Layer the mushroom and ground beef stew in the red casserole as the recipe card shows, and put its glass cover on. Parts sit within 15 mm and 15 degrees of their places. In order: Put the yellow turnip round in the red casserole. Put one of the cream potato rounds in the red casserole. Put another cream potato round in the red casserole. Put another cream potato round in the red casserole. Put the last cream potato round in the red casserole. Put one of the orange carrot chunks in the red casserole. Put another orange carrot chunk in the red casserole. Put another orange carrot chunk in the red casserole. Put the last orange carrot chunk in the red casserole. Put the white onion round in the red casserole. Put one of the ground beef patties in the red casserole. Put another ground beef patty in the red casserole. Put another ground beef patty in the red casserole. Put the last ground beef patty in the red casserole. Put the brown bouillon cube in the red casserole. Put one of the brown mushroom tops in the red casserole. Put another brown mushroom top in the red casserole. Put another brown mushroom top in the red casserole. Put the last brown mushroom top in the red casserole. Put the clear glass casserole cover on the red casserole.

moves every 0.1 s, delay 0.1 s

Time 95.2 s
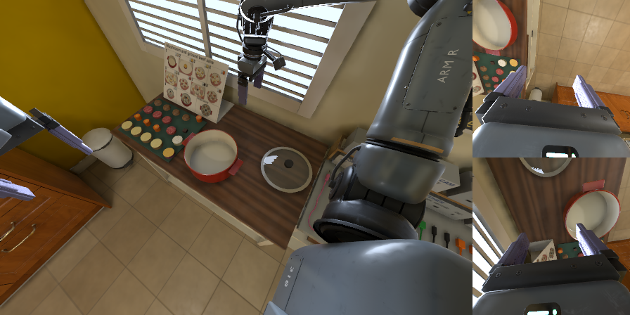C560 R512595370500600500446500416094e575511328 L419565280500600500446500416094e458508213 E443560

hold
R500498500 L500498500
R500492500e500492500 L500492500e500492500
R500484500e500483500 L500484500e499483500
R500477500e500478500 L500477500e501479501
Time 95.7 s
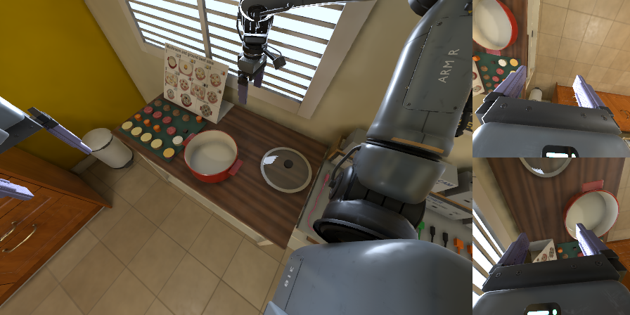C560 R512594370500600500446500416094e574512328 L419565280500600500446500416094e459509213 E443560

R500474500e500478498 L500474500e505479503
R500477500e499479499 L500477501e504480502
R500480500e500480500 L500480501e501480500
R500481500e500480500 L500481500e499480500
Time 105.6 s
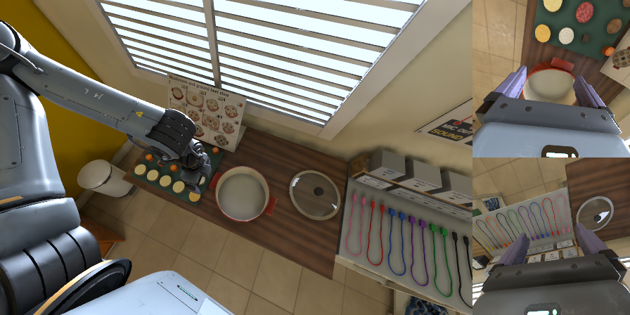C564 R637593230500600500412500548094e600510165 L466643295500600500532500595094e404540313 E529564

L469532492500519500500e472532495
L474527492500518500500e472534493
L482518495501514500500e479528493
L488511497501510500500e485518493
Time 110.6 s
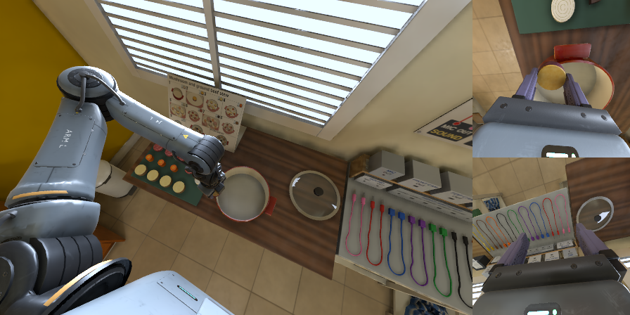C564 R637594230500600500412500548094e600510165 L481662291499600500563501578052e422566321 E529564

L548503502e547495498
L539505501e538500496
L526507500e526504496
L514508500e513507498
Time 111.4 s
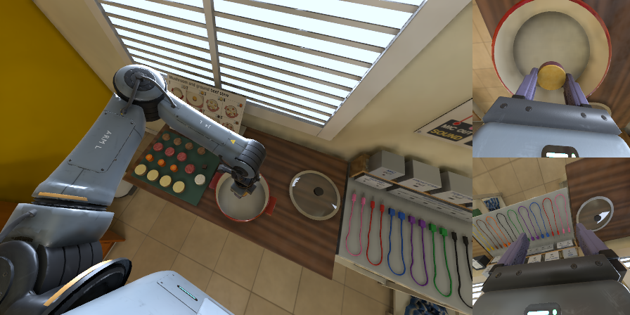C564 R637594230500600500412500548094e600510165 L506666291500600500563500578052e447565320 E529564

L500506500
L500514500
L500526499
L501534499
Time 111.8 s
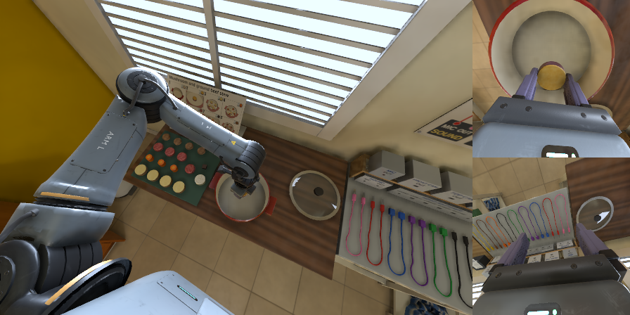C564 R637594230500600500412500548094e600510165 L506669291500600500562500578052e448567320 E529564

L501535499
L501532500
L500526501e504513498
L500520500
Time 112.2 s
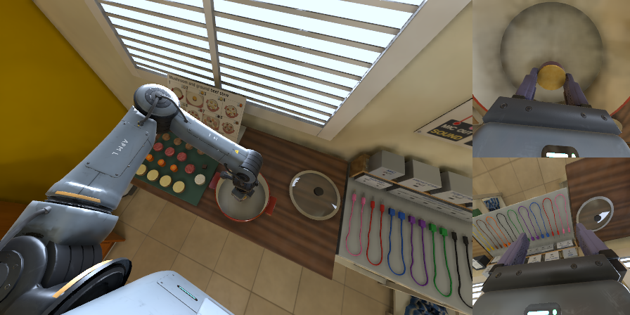C564 R637593230500600500412500548094e600510165 L507684291500600500563501578052e450577319 E529564

L500512500
L500507500500500500510
L500503501500500500508
L500501500
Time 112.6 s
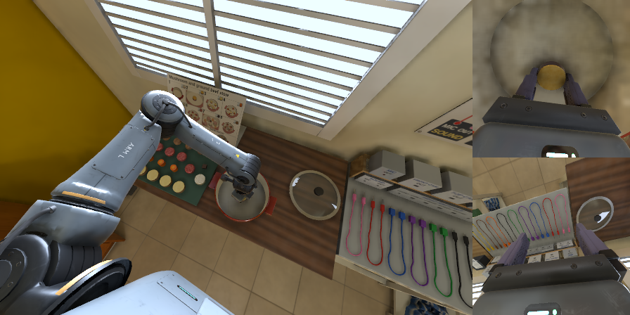C564 R637593230500600500412500548094e600510165 L506690291500600500563500578052e452580318 E529564

hold
hold
hold
hold
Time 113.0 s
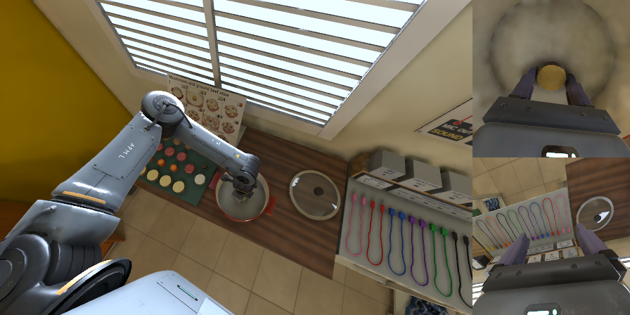C564 R637593230500600500412500548094e600510165 L506690291500600500563500578060e452580318 E529564

hold
L500492500
L500481500
L500466500
L499456500
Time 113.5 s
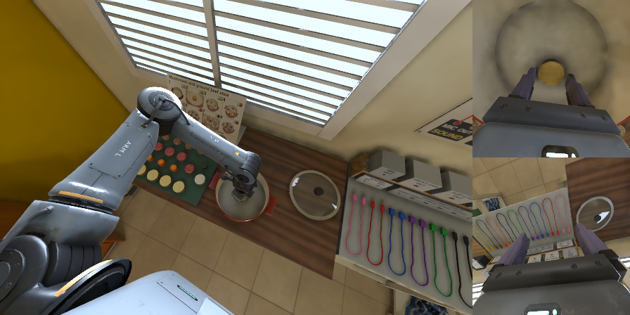C564 R637593230500600500412500548094e600510165 L506684291500600500563500578060e451578319 E529564

L496455501e491469504
L489460501500500500508
L474470503
L459481506
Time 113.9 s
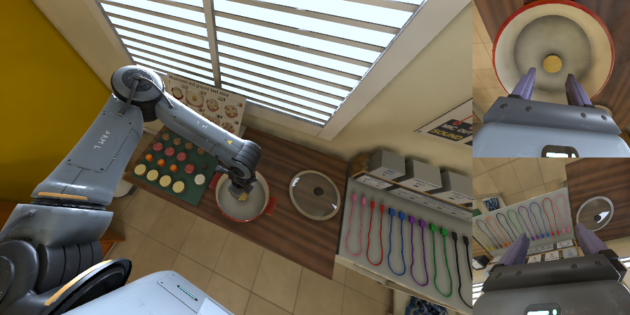C564 R637593230500600500412500548094e600510165 L503665291500600500563500578060e445566321 E529564

L450491507
L447498507e445495498
L446500506
L446500507
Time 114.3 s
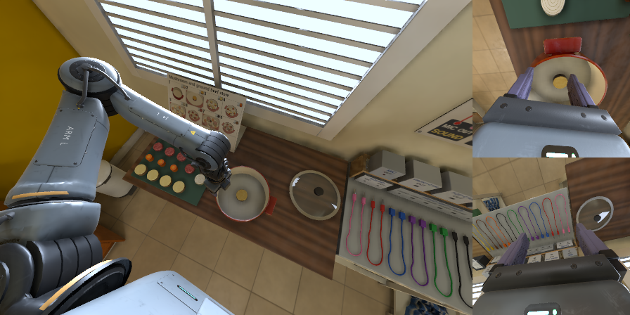C564 R637593230500600500412500548094e600510165 L480662294500600500563500578068e423562321 E529564

L447501507
L447502507
L446505507e438505470
L447509507e441506465
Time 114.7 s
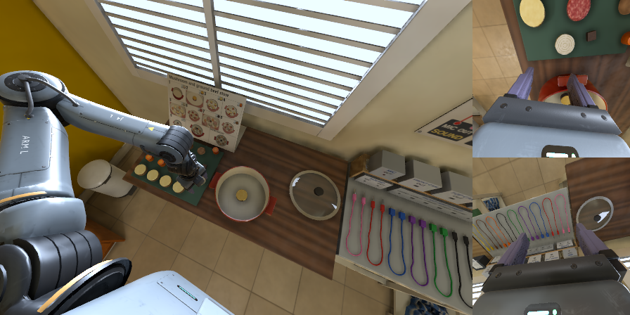C564 R637593230500600500412500548094e600510165 L456663298500600500563500578068e395563314 E529564

L450515506e447513462
L454522505e455518461
L464528504e471517470
L477529504e486513483
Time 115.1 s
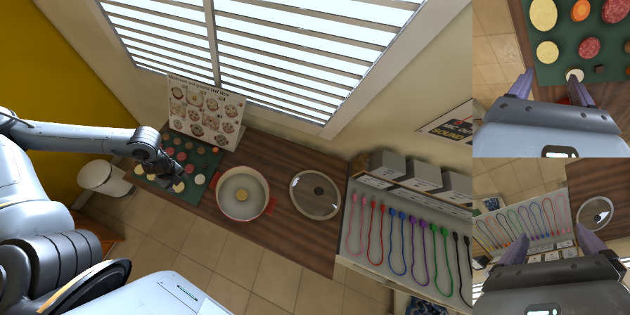C564 R637593230500600500412500548094e600510165 L435670300500600500563500578068e371568297 E529564

L489523502e495507495
L496515500e501502502
L499507501e501500502
Le501501500
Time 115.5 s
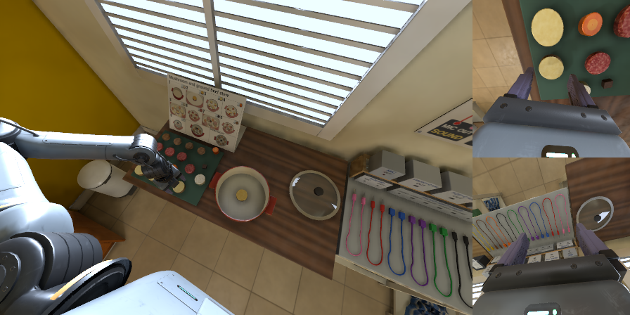C564 R637593230500600500412500548094e600510165 L430680301500600500563500578068e367572293 E529564

hold
hold
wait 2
L500506500
L500512500
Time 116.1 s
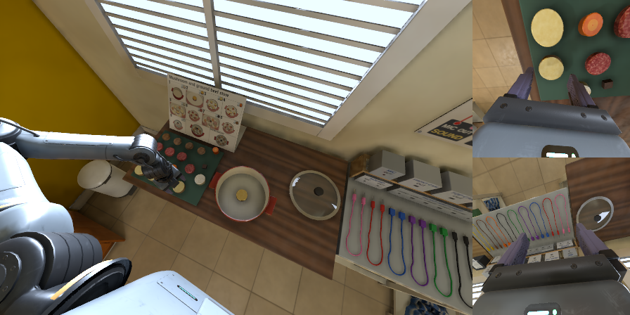C564 R637593230500600500412500548094e600510165 L430680301500600500563500578068e367573293 E529564

L501516500
L500519500
L500515500
L500509500500500500482e501507500
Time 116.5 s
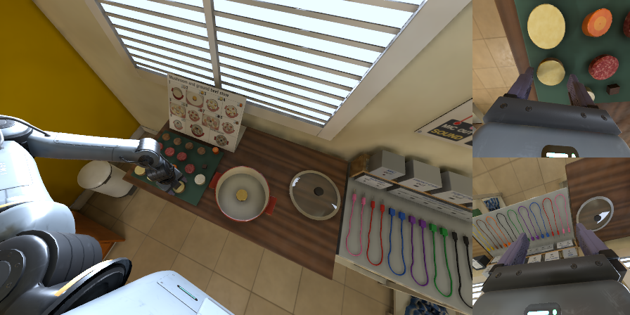C564 R637593230500600500412500548094e600510165 L431687301500600500563500578068e370574296 E529564

L500504501e499506498
L499502500e501501500
hold
hold
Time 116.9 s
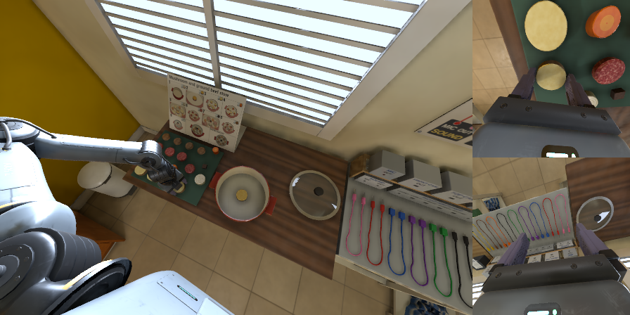C564 R637593230500600500412500548094e600510165 L430689301500600500563500578055e371576296 E529564

hold
L500500499500500500494
hold
L500500500
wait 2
L500493500
L501483500
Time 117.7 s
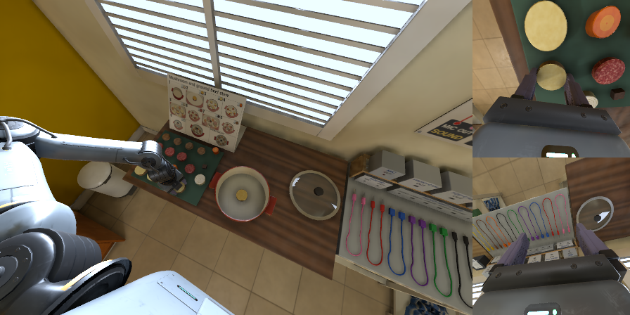C564 R637593230500600500412500548094e600510165 L430689301500600500563500578054e371576296 E529564

L504470499
L509460497
L519460494500502500500
L530464491500504500500
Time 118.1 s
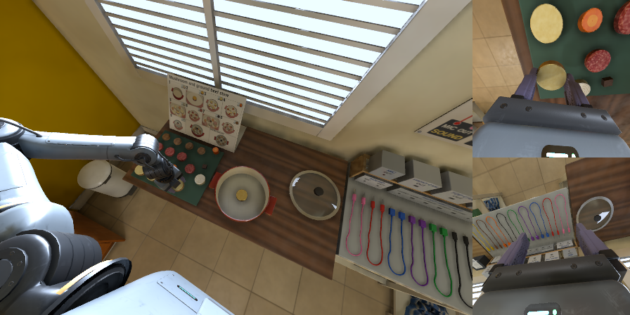C564 R637593230500600500412500548094e600510165 L432677300500600500563500578054e368573293 E529564

L539472488500506500500
L543481486499508501500e546494539
L547488484499509500500e556493539
L548493484500509500500e562489537
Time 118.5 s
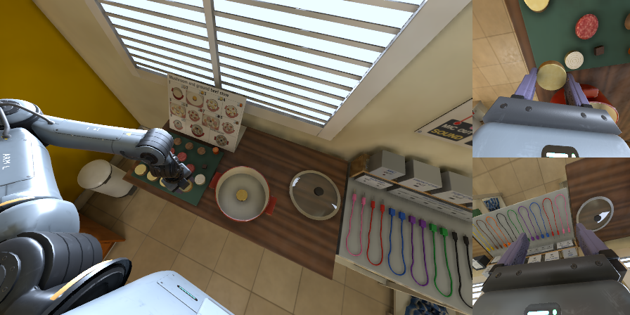C564 R637593230500600500412500548094e600510165 L449664295500600500569500572054e381571306 E529564

Re500499500 L549497484500509500500e567489531
Re500501500 L549499485500509500500e568488524
L548499484500509500500e568489516
Re500501499 L548499484500509500500e564492509
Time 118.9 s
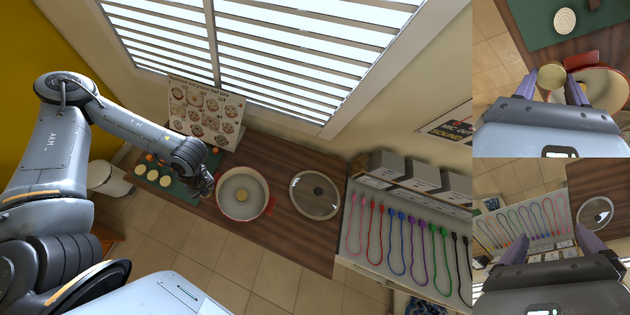C564 R637593230500600500412500548094e600510165 L470662288500600500579500562054e411566319 E529564

L548500484499508500500e559499504
L549500485499508499500e557501498
L548501484500509499500e554501495
L547500485500509499500
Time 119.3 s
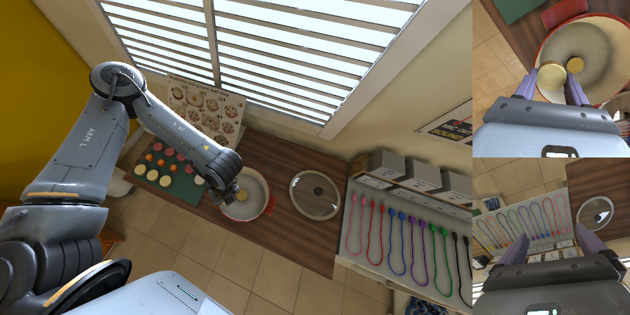C564 R637593230500600500412500548094e600510165 L492662281499600500586501551054e439564322 E529564

L541503486500509500500
L532506489500509500500
L521507494500507499500
L510507497500504499500
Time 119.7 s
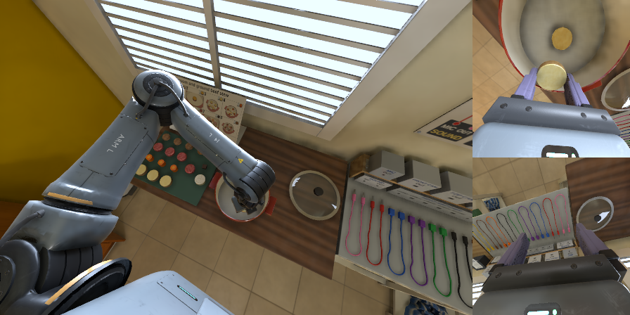C564 R637594230500600500412500548094e600510165 L510664275499600500593501538054e458567317 E529564

L503504499500502500500
L501501500
hold
hold
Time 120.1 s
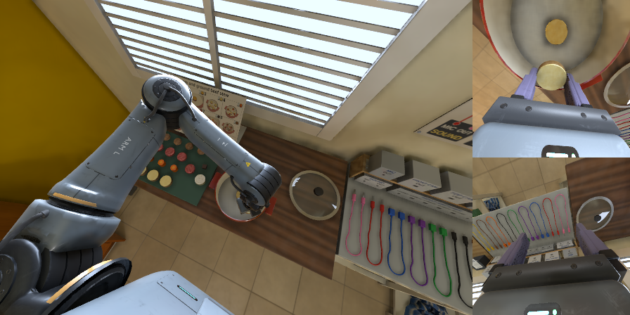C564 R637594230500600500412500548094e600510165 L513666274500600500594500534054e461568316 E529564

L500506500
L500515500
L500526500
L500534500
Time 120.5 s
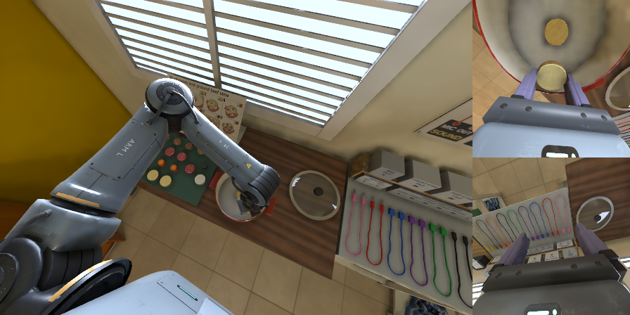C564 R637594230500600500412500548094e600510165 L513671274500600500594500534054e462570316 E529564

L500535500e505521496
L500531500e505517496
L500525500
L500520500
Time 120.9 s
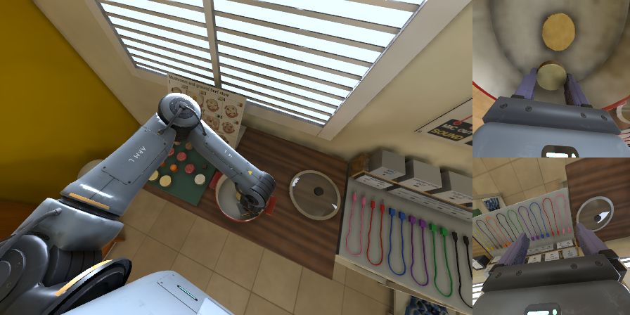C564 R637593230500600500412500548094e600510165 L513685274499600500594500534054e463579315 E529564

L500513500
L500507500500500500510
L500503500500500500508
hold
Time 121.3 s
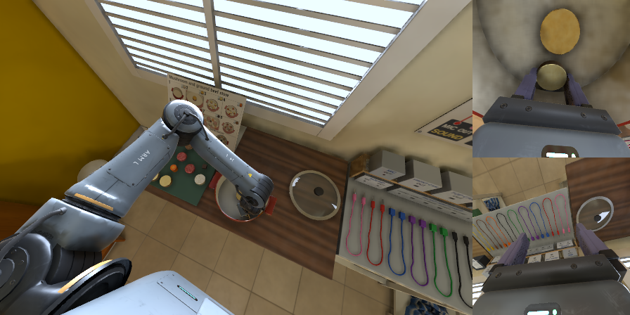C564 R637593230500600500412500548094e600510165 L513690274500600500594500534054e464583314 E529564

L500501500
hold
hold
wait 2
L500492500
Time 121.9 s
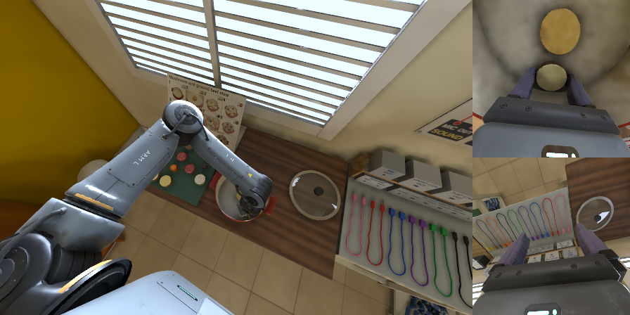C564 R637593230500600500412500548094e600510165 L513691274500600500594500534062e464583314 E529564

L500483500
L500470501
L499459500
L497456501e493469506
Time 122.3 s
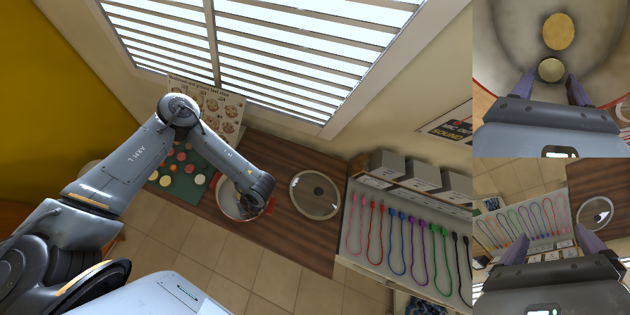C564 R637593230500600500412500548094e600510165 L513680274500600500594500534062e463579315 E529564

L493460502500500500506e491471505
Re501499501 L481469507e478477508
L467478512
L457489514
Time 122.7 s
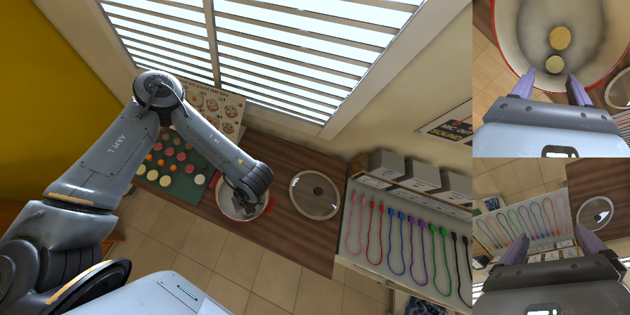C564 R637593230500600500412500548094e600510165 L507665276500600500594499534062e457567318 E529564

L453495516
L451499517
L451500517e443495501
L451500516
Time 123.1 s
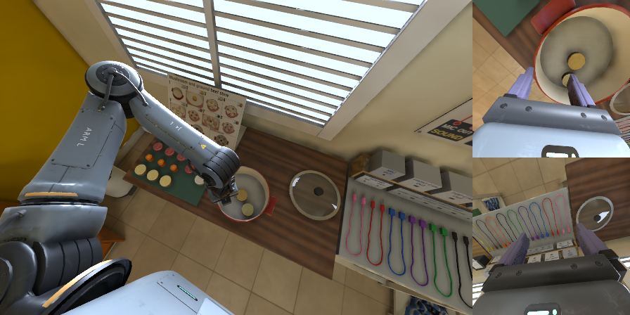C564 R637593230500600500412500548094e600510165 L486662284500600500594500534068e434564322 E529564

L452500516
L452500517
L452501517
L452502516e440500474
